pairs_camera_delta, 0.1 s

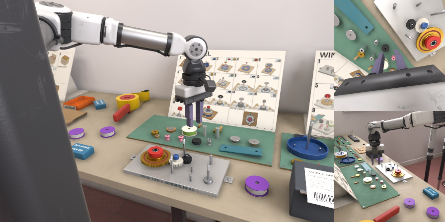R 86 31 746, 5 93 37, -79 27 -56, 29. Base. Camera 411, -5 -92 -38

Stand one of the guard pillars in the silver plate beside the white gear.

position x=+29 y=-8 z=+46 rotation rx=+1.1 ry=+11.5 rz=+4.8 grip=-1 | base forward=+0 left=+0 turn_left=+0.0
